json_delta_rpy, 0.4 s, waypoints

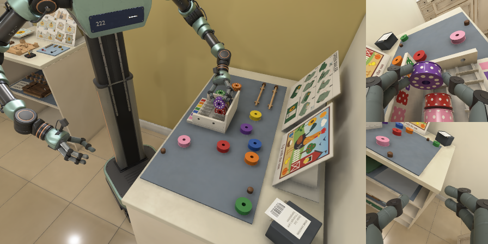R 405 -309 125, 67 58 -47, 74 -55 37, 56, tips 0 -37 145, 12 36 146, -12 37 147. L 427 311 125, 63 -63 -45, -77 -44 -46, 47, tips 0 32 145, 12 -30 146, -12 -34 147. Base. Camera 1082 -358 782, -62 43 -66, 57 82 0

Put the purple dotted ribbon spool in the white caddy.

{"right": {"position": {"x": 0.0, "y": -0.1, "z": 0.0}, "thumb": {"thumb_x": 0.0, "thumb_y": -0.3, "thumb_z": 0.0}, "index": {"index_x": 0.0, "index_y": -0.3, "index_z": 0.1}, "middle": {"middle_x": 0.0, "middle_y": -0.4, "middle_z": 0.0}}, "left": {"position": {"x": 0.8, "y": -0.8, "z": -36.0}, "rotation": {"roll": -2.0, "pitch": -0.3, "yaw": -0.6}, "grip": 0.25, "thumb": {"thumb_x": 0.0, "thumb_y": -10.1, "thumb_z": -2.1}, "index": {"index_x": 0.0, "index_y": 4.7, "index_z": -1.3}, "middle": {"middle_x": 0.0, "middle_y": 12.0, "middle_z": -2.0}}, "base": {"forward": -0.1, "left": 0.0, "turn_left": 0.0}}
